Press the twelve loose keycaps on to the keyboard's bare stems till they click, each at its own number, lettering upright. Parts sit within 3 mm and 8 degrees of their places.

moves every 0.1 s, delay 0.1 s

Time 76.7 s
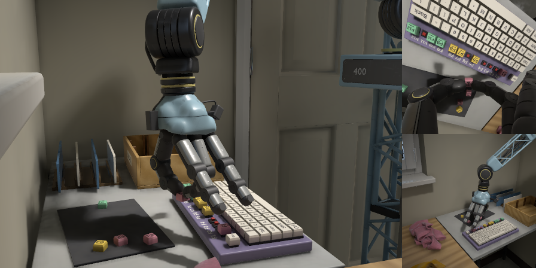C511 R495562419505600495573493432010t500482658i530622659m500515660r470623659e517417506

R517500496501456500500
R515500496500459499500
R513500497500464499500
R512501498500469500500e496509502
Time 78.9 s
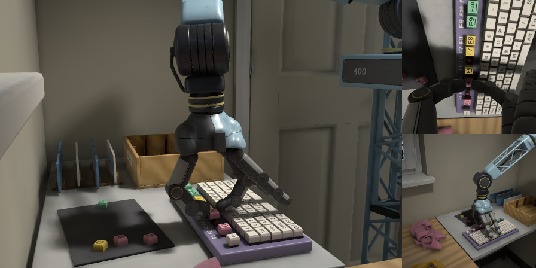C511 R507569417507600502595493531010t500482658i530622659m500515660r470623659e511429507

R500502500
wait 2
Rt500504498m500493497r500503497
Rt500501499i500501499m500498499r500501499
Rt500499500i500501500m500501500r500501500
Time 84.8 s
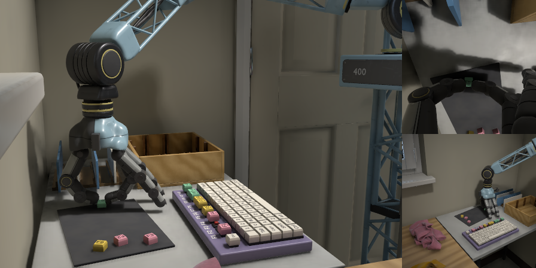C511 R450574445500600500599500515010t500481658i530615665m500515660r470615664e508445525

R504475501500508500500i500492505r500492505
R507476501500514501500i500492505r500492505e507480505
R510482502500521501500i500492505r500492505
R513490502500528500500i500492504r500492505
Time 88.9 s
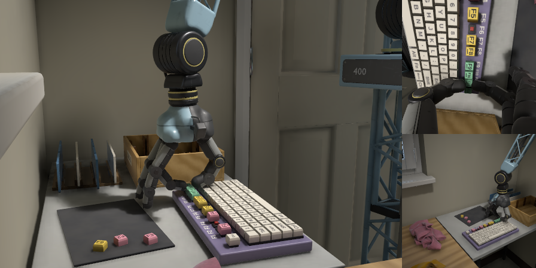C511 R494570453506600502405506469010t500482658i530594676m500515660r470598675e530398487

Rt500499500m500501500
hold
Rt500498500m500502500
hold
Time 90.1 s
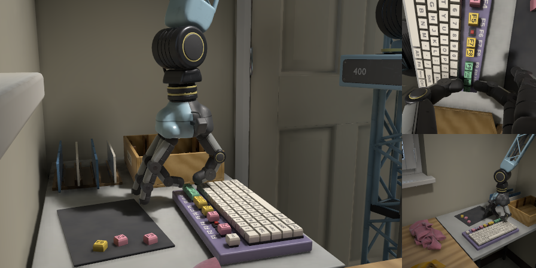C511 R494567451506600502407506464018t500477658i530601673m500519660r470604672e531397487

R487495476500471501500i500515490r500513490
R483499469500464501500t500501500i500511492r500512491
R480500464499460501500i500510493r500509493e486519501
R479500460499458501500i500507495e483522502
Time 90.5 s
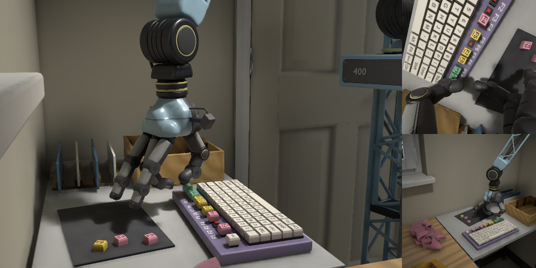C511 R488565440503600504434505425017t500478658i530619662m500519660r470621660e529399487

R477500459499458501500i500504497
R477500458498458501500i500501499r500503497
R477500459498458500500
R478500461499458500500
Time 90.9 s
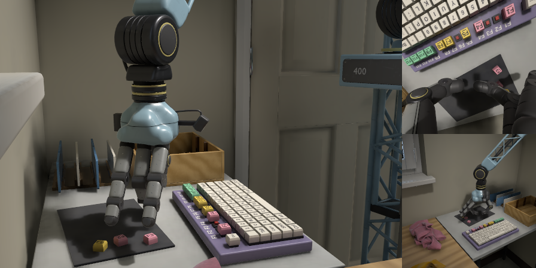C511 R478565422501600503492503400017t500479658i530624658m500519660r470621660e522410487

R480502464499459501500i500503497
R484506470498464501500
R487508477498471500500e488527500
R491509485499480500500e491522500
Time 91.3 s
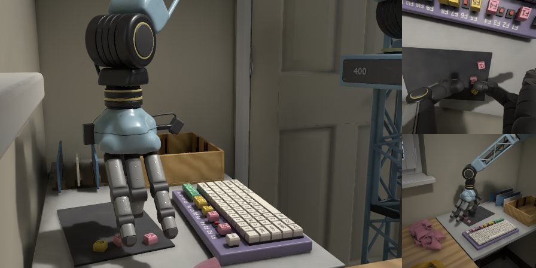C511 R471566408500600501543501410017t500479658i530622660m500519660r470622659e515423485

R495507491499488500500
R499503495499494501500
hold
hold
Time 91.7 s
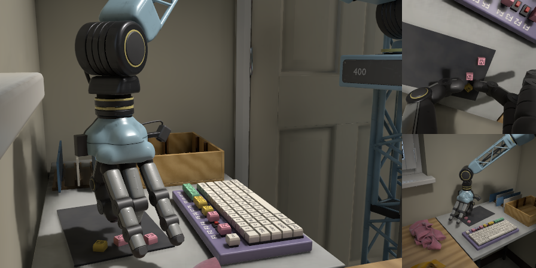C511 R468569404500600500562500422017t500479658i530622659m500519660r470622659e512430485

R500505500500501500500
R501510500
R501513499
R501513499
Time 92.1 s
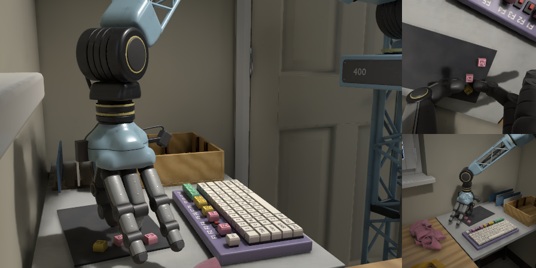C511 R468571403500600500561500421017t500479658i530622659m500519660r470622659e512431484

R501510500
R501506501
R500502501
hold
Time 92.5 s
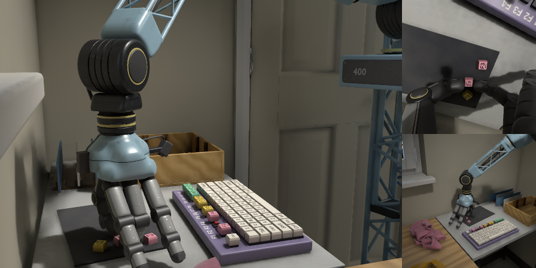C511 R468575403500600500561500421017t500479658i530622659m500519660r470622659e511433483

hold
hold
Rt500502500i500503497m500498500r500503498
Rt500505500m500495500
hold
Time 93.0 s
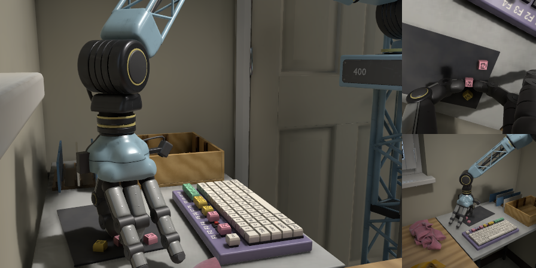C511 R468575403500600500561500421016t500479658i530622659m500518660r470623658e511433483

Rt500505500i500503497m500495500
Rt500499500m500499500
Rt500501499i500502498m500496498r500499501
Rt500503497i500499501m500493496r500494505
Rt500505497i500495504m500491495r500493506
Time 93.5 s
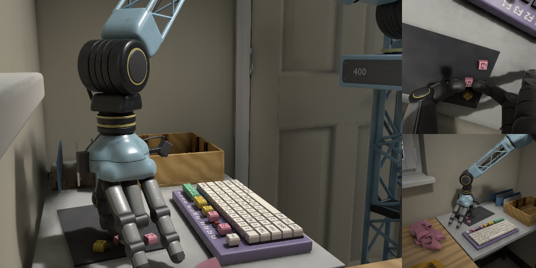C511 R468575403500600500561500421010t500482658i530621660m500515660r470624657e511433483

Ri500492506r500492506
R500496500t500506497i500492506r500492506
R500492500i500492506r500492506
R500486500i500492505r500492505
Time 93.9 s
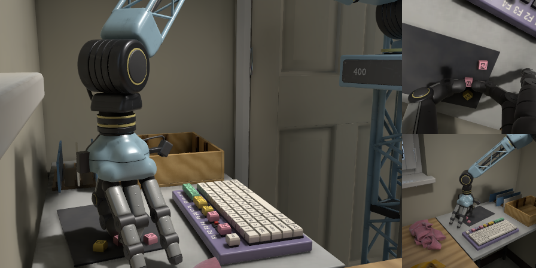C511 R468575403500600500561500421010t500482658i530614666m500515660r470616664e512433483

R500484500r500492505
R500485500i500497502r500492505
R500489500i500495502r500492505
Ri500495503r500492505
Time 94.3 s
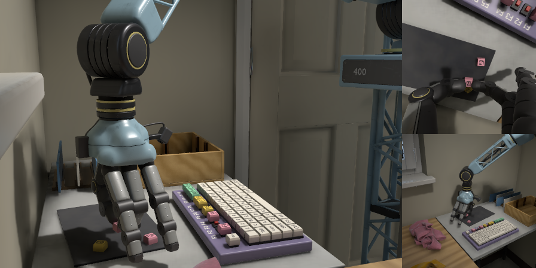C511 R468569404500600500561500421010t500482658i530606671m500515660r470607670e513429484

Ri500496502r500492504
R500500499i500495502r500494503
hold
Rr500497501
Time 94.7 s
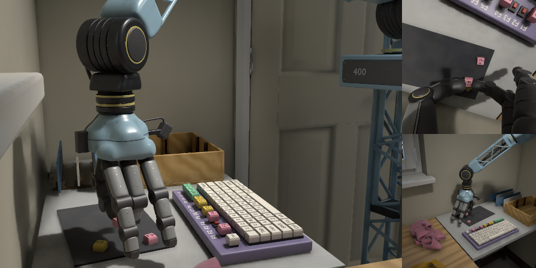C511 R468567403500600500561500421010t500482658i530601674m500515660r470598675e513428484

Ri500496502
Ri500506497r500506497
Rr500506497
Ri500506497r500506497
Ri500506497r500506497
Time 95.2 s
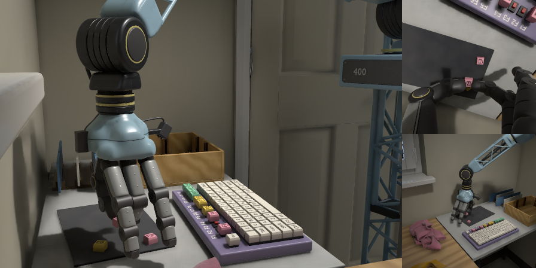C511 R468567403500600500561500421010t500482658i530602673m500515660r470600674e513428484

Ri500506496r500506497
Ri500506496r500506497
Ri500506496r500506496
Ri500506496r500506496
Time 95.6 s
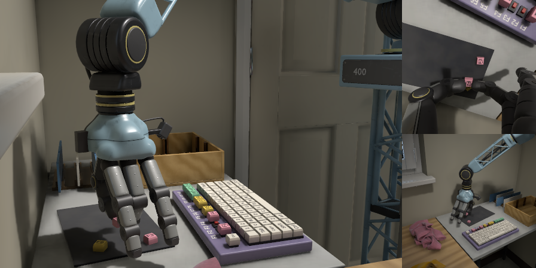C511 R468567403500600500561500421010t500482658i530608669m500515660r470606671e513428484

hold
hold
R501497500i500514489r500515488
R501494500500501500500
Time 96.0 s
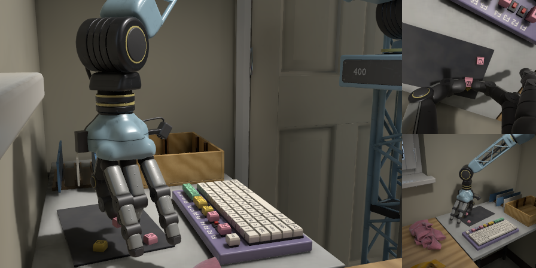C511 R468567403500600500561500421010t500482658i530613666m500515660r470611667e513428484

R504489501500506500500r500513490
R508487501500512500500e505487501
R514490501501521500500
R519495501501528500500
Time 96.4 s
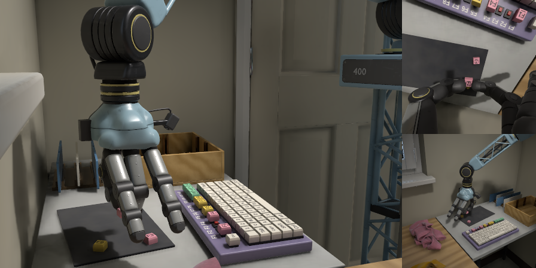C511 R471562404500600500550500414010t500482658i530626656m500515660r470627655e515424485

R525498501501534500500e520472475
R528499502501537500500e524470471
R530499502501539500500e522474475
R532500503501540500500e521478479
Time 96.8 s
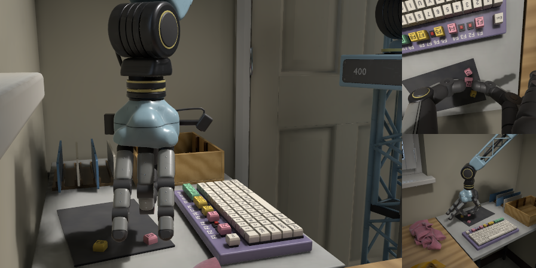C511 R482562404500600502500502400010t500482658i530626656m500515660r470626656e523413475

R534499503501541499500
R535499502501542499500
R533499502501542499500
R532500503501542498500
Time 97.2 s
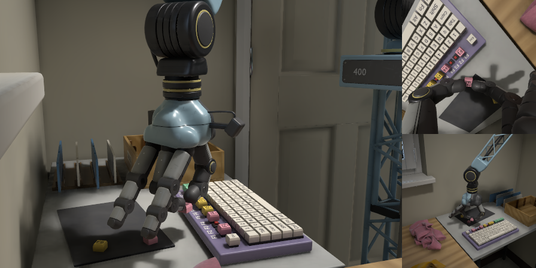C511 R495562406501600503447503415010t500482658i530626656m500515660r470626656e532403466

R527501502501537498500
R521502502501531498500
R515502501501523499500
R509502501500514499500
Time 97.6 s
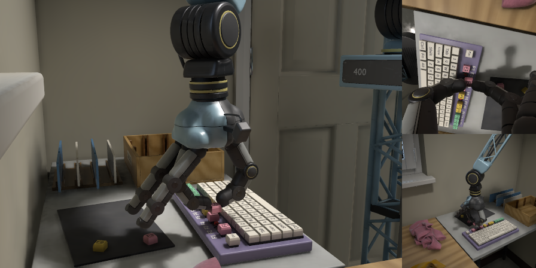C511 R507562407505600502408506461010t500482658i530626656m500515660r470626656e540398459

R505501500500507500500
hold
hold
hold
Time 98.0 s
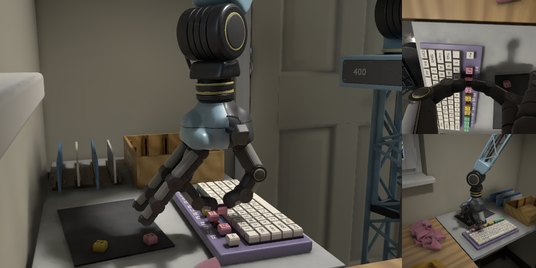C511 R509563407505600502405506471010t500482658i530626656m500515660r470626656e542397457

R499504501
R499508502
R500511501
R500512500500499500500
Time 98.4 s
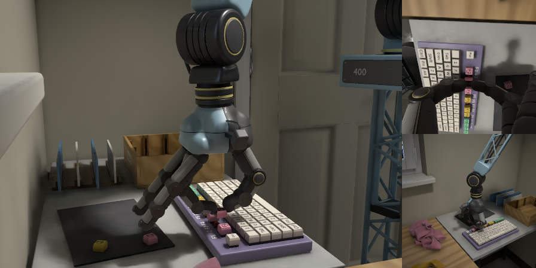C511 R509565408505600502405506470010t500482658i530626656m500515660r470626656e541398456

R500510500
R500507500
R500504500
R500503500
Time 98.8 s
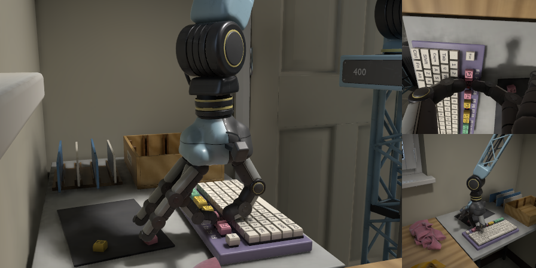C511 R509569408506600502405506469010t500482658i530626656m500515660r470626656e540401455

hold
hold
Rt500504498m500493497
Rt500501499m500498499
Rt500499500m500501500
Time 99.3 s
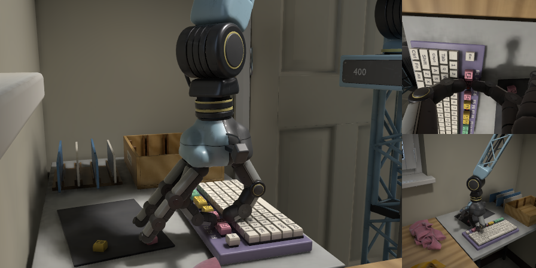C511 R509570408506600502405506469010t500482658i530626656m500515660r470626656e540401454

hold
Rt500498500m500501500
Rm500502500
Rt500496500m500503500
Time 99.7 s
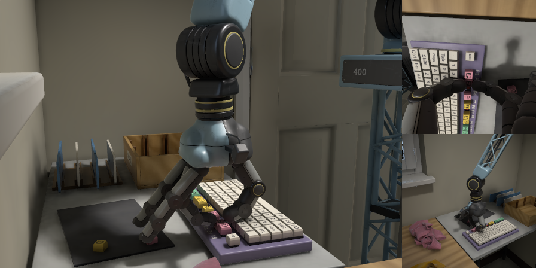C511 R509570408506600502405506469011t500481658i530626656m500516660r470626656e540401454

Rt500496501
Rt500495501
hold
hold
R500498500
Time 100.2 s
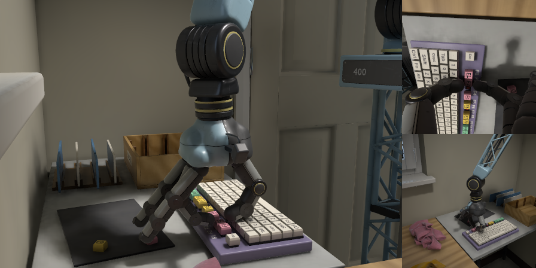C511 R509570408506600502405506469017t500478657i530626656m500519660r470626656e540401454

R499494500500501500500t500497502
R495490500499507500500t500499501
R490487499499513501500t500502500i500499501r500499501e502493506
R484490499500522501500
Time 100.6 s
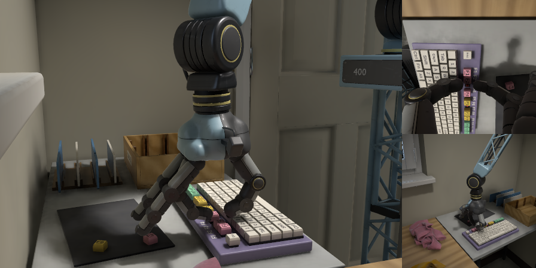C511 R507567408506600501403506476019t500476659i530626656m500519660r470626656e540400455

R478495498500529501500
R472499497500533501500
R469499497500535502500
R468500498500536502500
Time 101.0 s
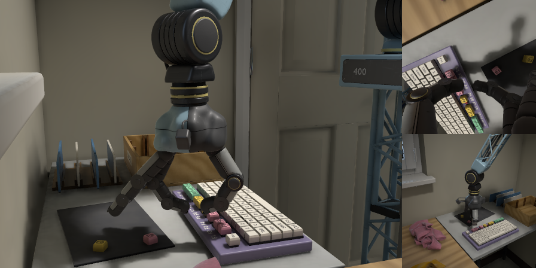C511 R497564407504600500402504521017t500478658i530625657m500519660r470625656e541400454

R469501497501535502500
R472505498501533502500
R478509497501529502500
R484508498501521502500
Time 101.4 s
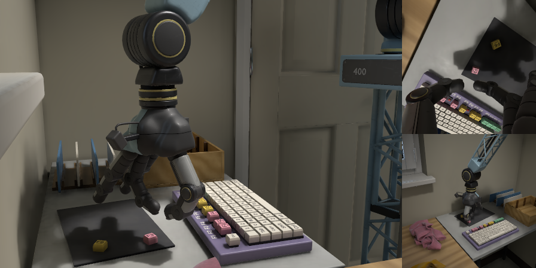C511 R485565406502600499422502563017t500478658i530625657m500519660r470625657e541405447

R490506500500513501500
R496502500500506501500
R499501501
hold
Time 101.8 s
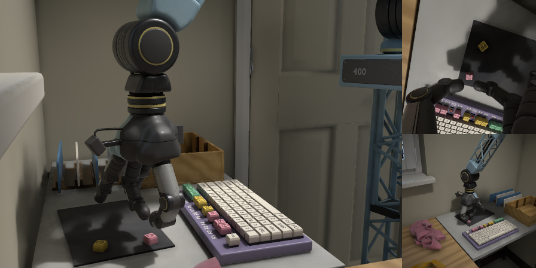C511 R480568405500600500439500579017t500478658i530625657m500519660r470625657e541409443

hold
R500505501
R500511501
R499515501e492509501
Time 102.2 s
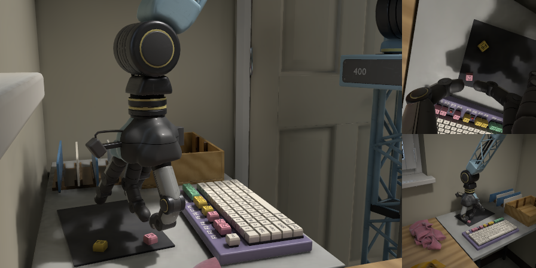C511 R480570405500600500438500579017t500478658i530625657m500519660r470625657e541409443

R499514501
R500510501
R501506500
R500502500
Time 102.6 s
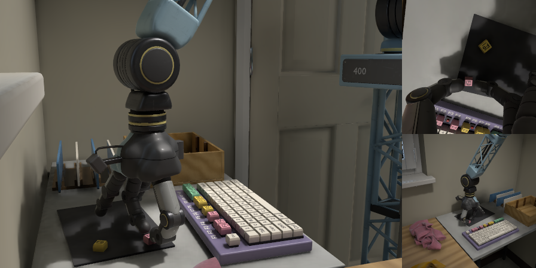C511 R480575405500600500438500579017t500478658i530625657m500519660r470625657e538413442

hold
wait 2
R500500500t500504500m500496500
Rt500505500m500495500
Rm500495500
